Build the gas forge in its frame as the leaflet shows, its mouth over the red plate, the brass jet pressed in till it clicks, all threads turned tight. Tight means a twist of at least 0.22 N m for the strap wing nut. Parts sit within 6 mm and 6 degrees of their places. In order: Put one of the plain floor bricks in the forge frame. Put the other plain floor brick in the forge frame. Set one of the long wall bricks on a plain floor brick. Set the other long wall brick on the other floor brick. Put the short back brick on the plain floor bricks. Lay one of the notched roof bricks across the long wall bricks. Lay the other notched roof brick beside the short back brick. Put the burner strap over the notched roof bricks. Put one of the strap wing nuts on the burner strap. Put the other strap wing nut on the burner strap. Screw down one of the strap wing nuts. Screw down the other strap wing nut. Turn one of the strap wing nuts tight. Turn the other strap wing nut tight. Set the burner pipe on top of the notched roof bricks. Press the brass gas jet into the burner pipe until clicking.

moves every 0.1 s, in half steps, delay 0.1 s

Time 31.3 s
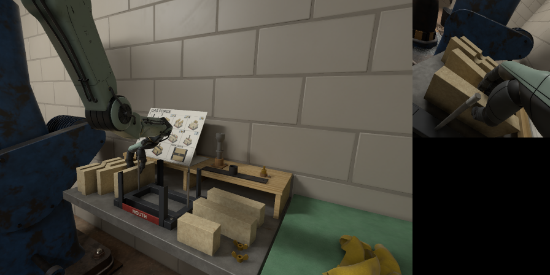C510 R416582489491599505412490547026t520534648i530579650m508579650r487549576e430509396

R491450498498498499500r500500497
R482432490495498496500r500501497
R476410485495500493500r500501497
R475398480494502492500
R477394477494504489500r500501497
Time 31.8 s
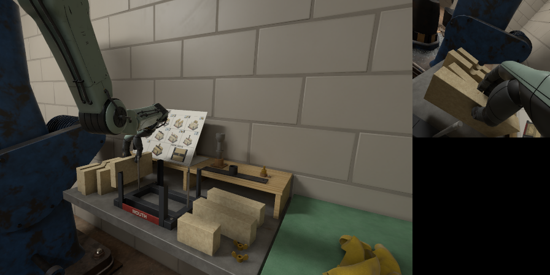C510 R413565487495600502412494547026t520533648i530578650m509579650r487550571e428511392

R483398471494504489500
R491400465495506488500
R497404458495510485500r500501498
R511414445496516480500
R524428436496518478500
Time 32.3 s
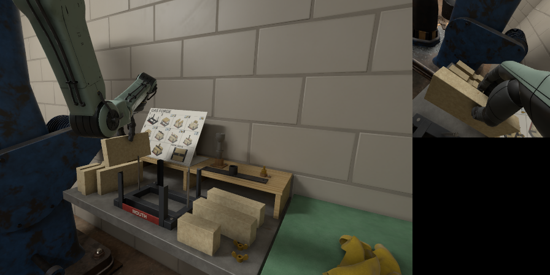C510 R411537475510599498417509555026t520533648i530578650m509579650r487551567e423513387

R543458429495518475500
R559490432494518473500
R569526446490514475500
R571550464487506478500
R571564482483498483500
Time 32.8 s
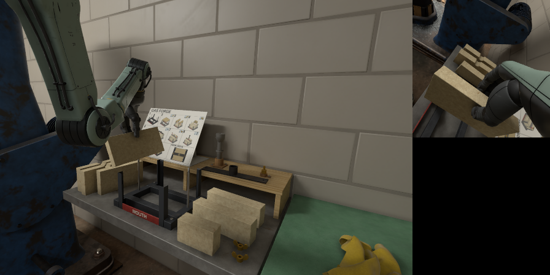C510 R428538459530595490429530564026t520533648i530578650m509579650r487551567e423517376

R572572494478492486500
R568576498474486490500
R563578494473484492500
R557580489478486489500
R550582485482490487500
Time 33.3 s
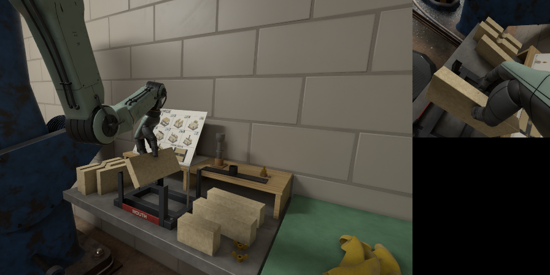C510 R445557457540588474426547548026t520533648i530578650m509579650r487551567e426515381

R542578486488494484500
R533570489492496482500
R522552493498496485500
R513530498499498489500
R504512498
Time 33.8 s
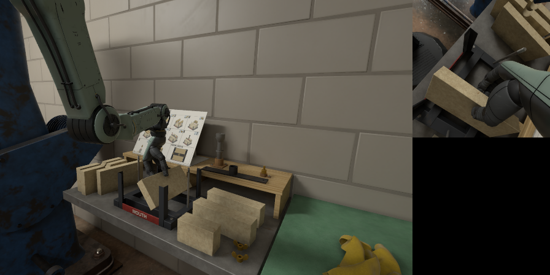C510 R455577454552579468432561540026t520533648i530578650m509579650r487551567e427515381

R500500500
hold
hold
R504500495497500495500
R509504492495500490500
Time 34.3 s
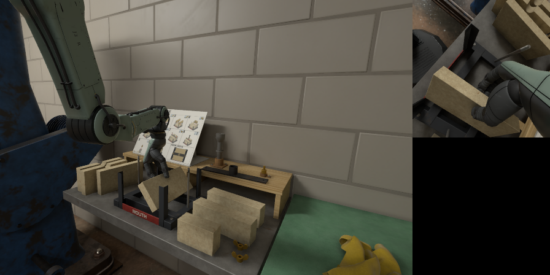C510 R455577454553579468432561540026t520533648i530578650m509579650r487551567e427515381

R512506492495500490500
R514504491
R514502491
R514500491498500499500
hold
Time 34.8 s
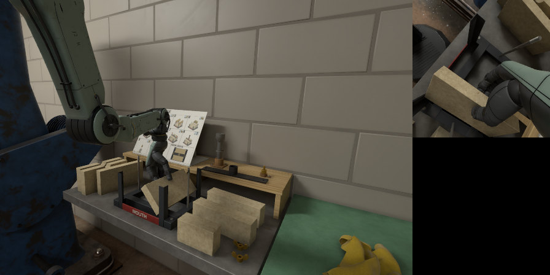C510 R459579451556576466435565539026t520533648i530578650m509579650r487551567e427515381

R501498498
hold
hold
R501502498t501514496i500493498m499493497
R504504498t499500500i500499500m500499500
R503508497t500499500i500501500m500501500
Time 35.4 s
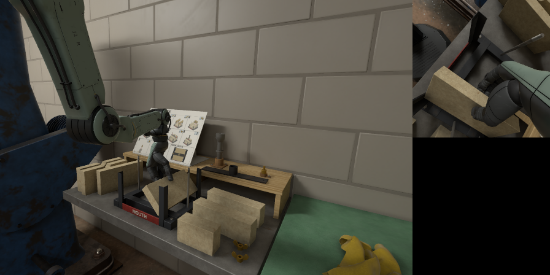C510 R460580451557575466435566538028t520533648i531579650m508579650r487551567e427515381

R501510498
R503512497500500497500t500499500i500501500m500501500
R503512497
R503514497500500497500t500495500i499504500m500504500r500500501
R505516497498500496500t500493500i499508499m500508499r500498506
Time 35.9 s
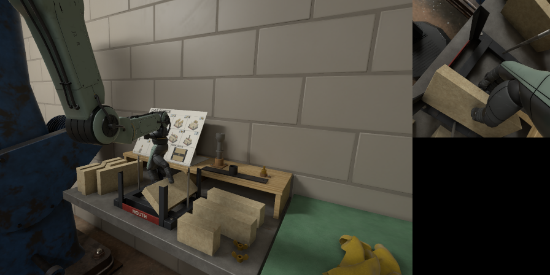C510 R461582451558574466436567538032t520531648i531582651m509582650r487551567e427515380

R504520495497500497500t500490500i499511499m499511499
R503524497497500497500t500490500i500513498m499513498r500499506
R503524500498498496500t500489500i500513498m499513498r500499507
R503522500498498496500i500510499m499510499r500499506
R503520497498500496500i500504500m500505500
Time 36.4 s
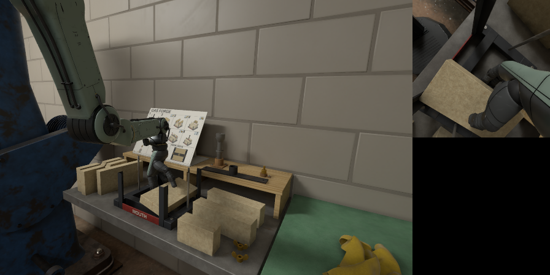C510 R462589450561571464439571536070t520515649i530606648m508603648r487548578e427515382

R503518497i500499501m500497501r500500502
R501518498500500497500i500495501m501494501
R500516500498500496500i500493501r500500501
R496514502498500496500i500492501m500496501
R492510503498500499500i500492500
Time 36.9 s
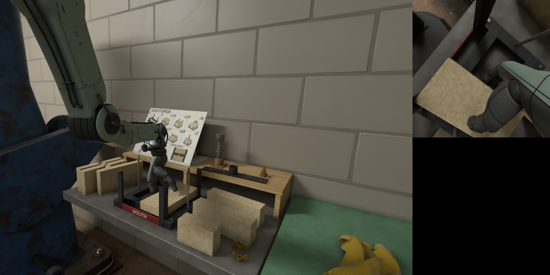C510 R462594450564567462442574535068t520514648i530603650m508599650r487548580e426514384

R486508507500500503500i500494500
R481500513503500505500i500498500
R480488514508500512500
R482476511513500519500i500501500
R497468500514500523500
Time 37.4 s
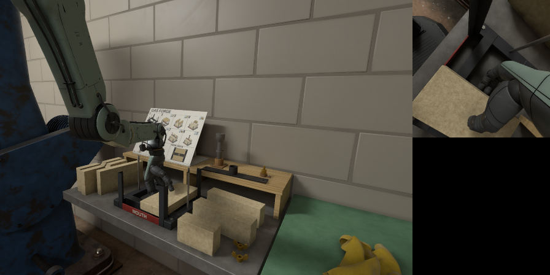C510 R457593453559573465438569537065t520514649i530598650m508598650r487548580e426514384

R514470491511500523500
R526482486511500521500
R527496484510500516500
R519504487505500510500m500500499
R511502494502502504500
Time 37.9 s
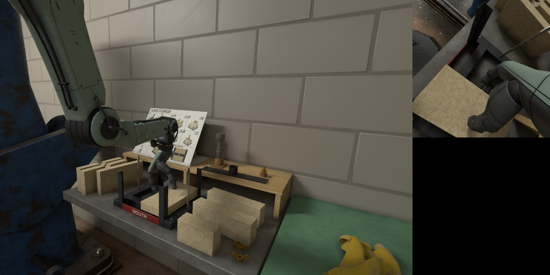C510 R461589451544586475426551544067t520514649i531600649m508600650r487548580e429516377

R500500500
R490498505500500500500i500498501
Ri500498501
R496498502
hold
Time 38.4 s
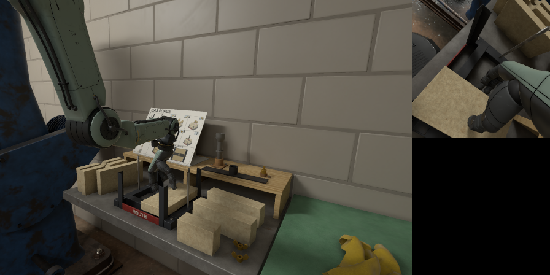C510 R460589451543587475425550544066t520514649i531598650m508599649r487548580e429516377

hold
R499486502502500504500t500502500i500499499m500499500
R496470502505500510500t500505500i500495499m500495500
R483450501508500515500t500509500i500492499m500492500
R466436499513498519500t500511500i500490500m500490500
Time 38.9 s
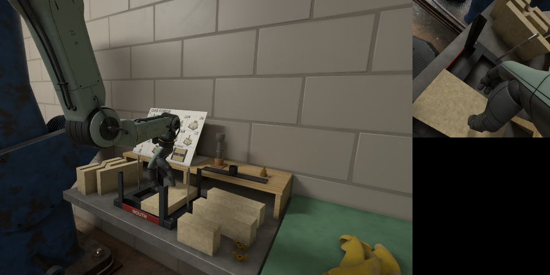C510 R457582452537590478422543546056t520518649i530593650m508594649r487548580e429516375

R445432499514496517500t500506500i500494500
R426434499514496517500t500505499m500498500r500500499
R415444503514498517500t500498500r500500499
R413454511515500519500t500501500i500497500m500497500r500500499
R410468524514502520500t500502500i500496500r500500501
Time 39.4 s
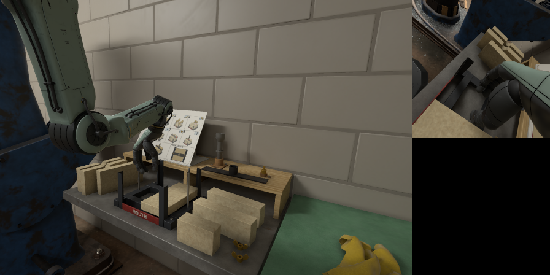C510 R437566453522597493416523549044t520524648i530587650m508588649r487548579e425519367

R410478539514504520500t500504500m500496500r500500501
R414488550514506523500t500508499i500498500r500500499
R418496561514506523500t501517497i499493499m500493498r500500496
R425504570510508522500t500500501i500500501m500500501r499500500
R431510575510508522500t500501500i500498500m500498500r500500501
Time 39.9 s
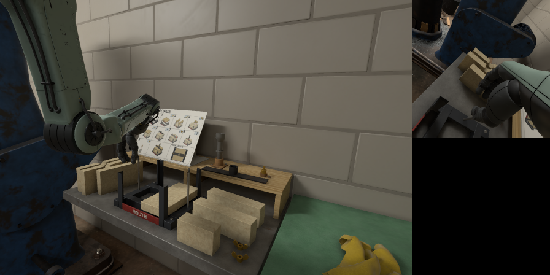C510 R414563468504600504416501555024t520537647i530580649m508581649r486548577e423518370

R439516582510506522500t499491502i501504501m500503502r500500502
R448526584508504521500m500502500
R456532578508504518500
R465536568508504515500
R475530550506502511500
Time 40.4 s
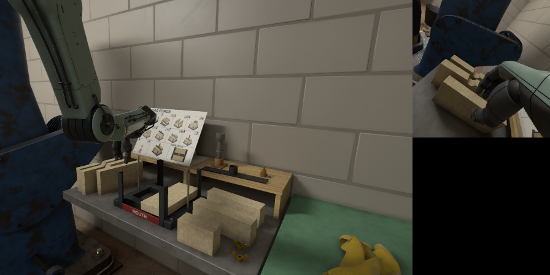C510 R399570489487599510420484557036t519529649i531584650m508584650r486548579e423514385

R485520532503502508500
R492510515503502505500
hold
hold
hold
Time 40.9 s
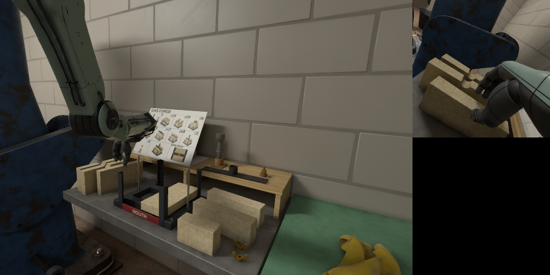C510 R397573494483598512421479558036t519529649i531584650m508584650r486548579e423512389

R502512501
R502522501
R502532501
R500536500
R500534500
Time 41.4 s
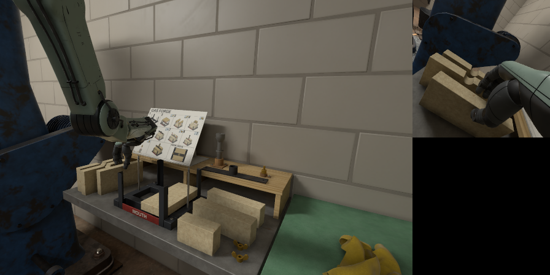C510 R397579494483598512421479558036t519529649i531584650m508584650r486548579e423512390

R500526500
hold
R500502500
hold
hold
Rt500505500i500495500m500497501
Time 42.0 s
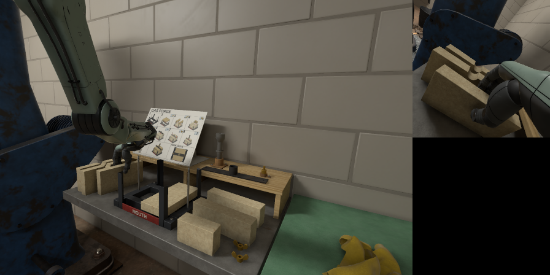C510 R397583494483598512421479558036t519529649i531584650m508584650r486548579e424511391

Rt500506500i500494500m500496500
Rt500506500i500493500m500495500
R501500498t500501499i500497499m500499499
Rt501511497i499493498m500495498r500500499
Rt502523493i498489496m500490496r500500496
